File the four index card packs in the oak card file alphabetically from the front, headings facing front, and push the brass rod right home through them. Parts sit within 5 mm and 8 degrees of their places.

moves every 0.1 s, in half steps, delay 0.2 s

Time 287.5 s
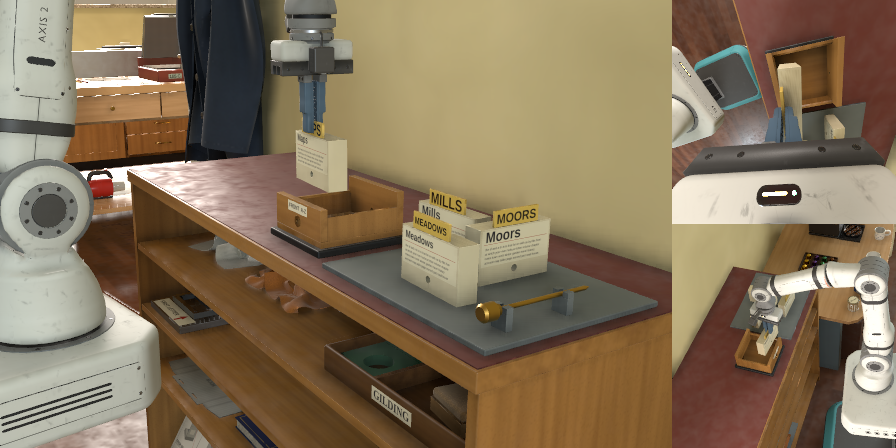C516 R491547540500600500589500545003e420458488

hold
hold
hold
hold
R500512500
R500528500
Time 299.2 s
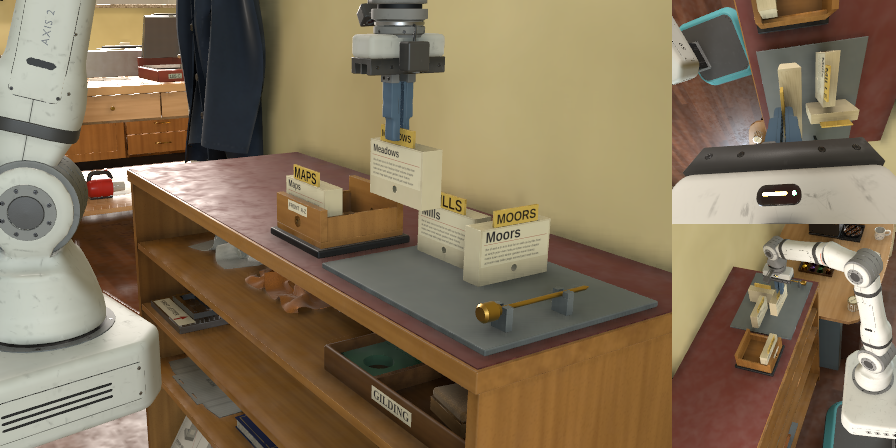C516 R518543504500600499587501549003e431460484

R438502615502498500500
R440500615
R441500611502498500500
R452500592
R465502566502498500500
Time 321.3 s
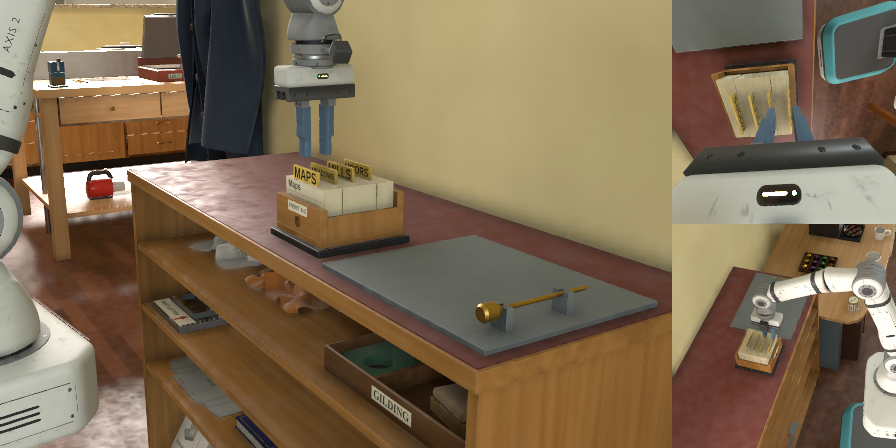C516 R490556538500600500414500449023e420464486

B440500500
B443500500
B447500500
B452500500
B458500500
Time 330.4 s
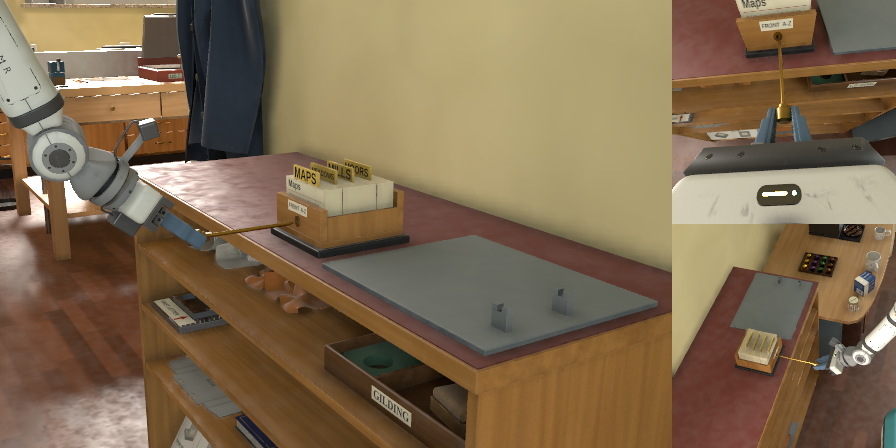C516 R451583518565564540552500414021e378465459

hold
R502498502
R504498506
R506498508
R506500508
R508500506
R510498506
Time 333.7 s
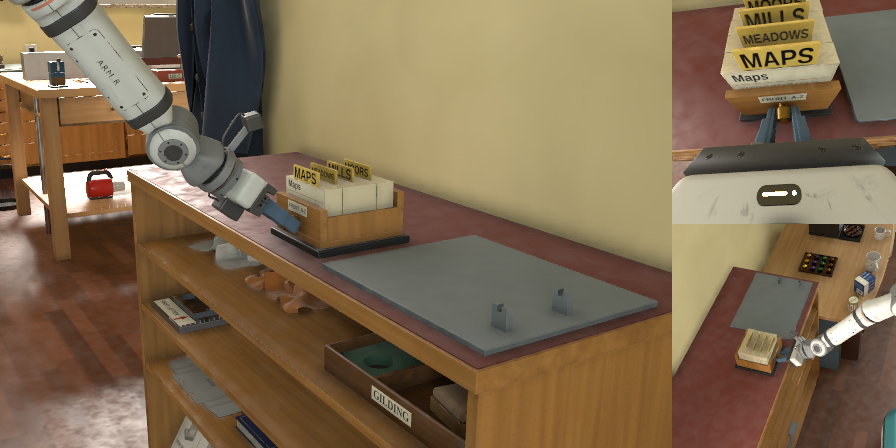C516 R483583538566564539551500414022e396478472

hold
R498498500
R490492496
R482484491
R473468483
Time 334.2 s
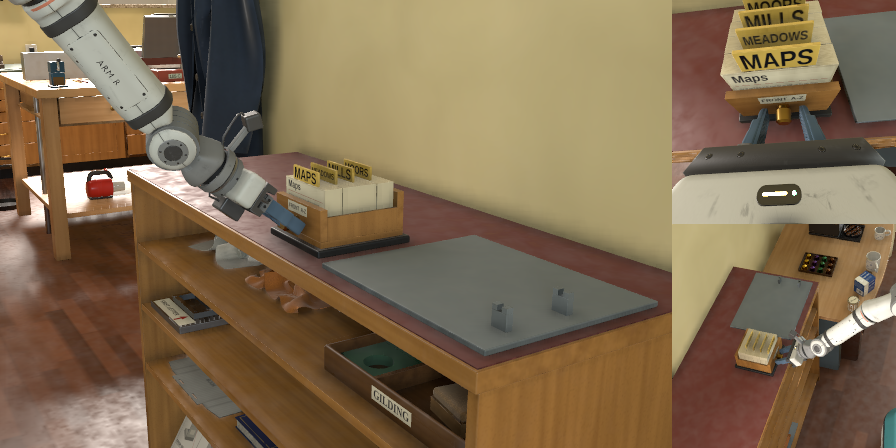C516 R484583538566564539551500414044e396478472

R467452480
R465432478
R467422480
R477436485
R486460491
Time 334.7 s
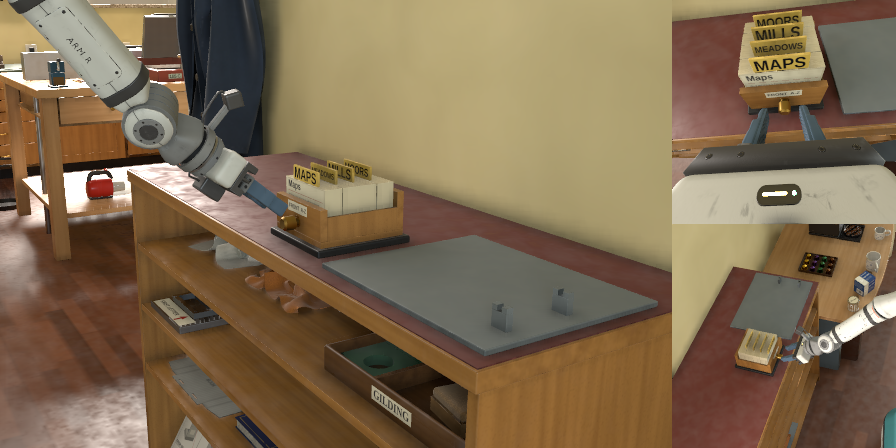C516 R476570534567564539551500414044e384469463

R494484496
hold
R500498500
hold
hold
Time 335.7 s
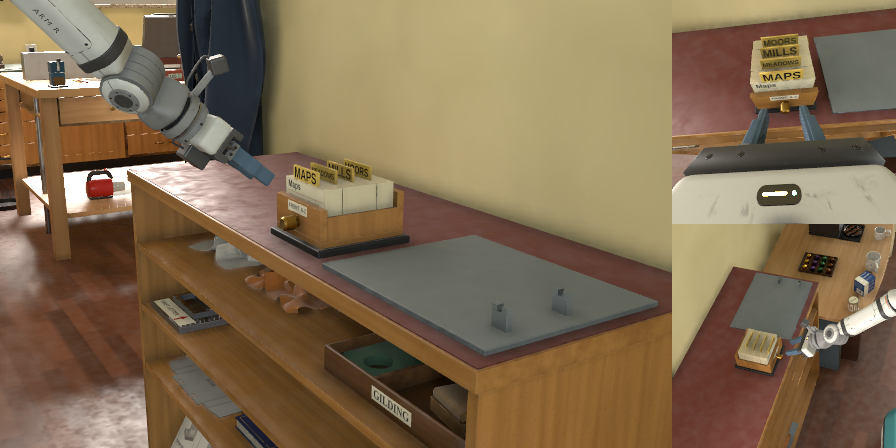C516 R473563532566564539551500414044e381466459

hold
hold
hold
hold
hold
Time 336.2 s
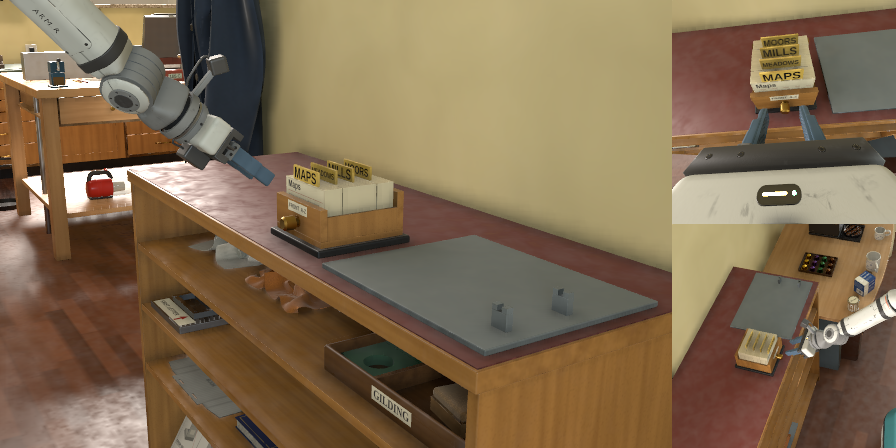C516 R473563532566564539551500414044e381466459

done
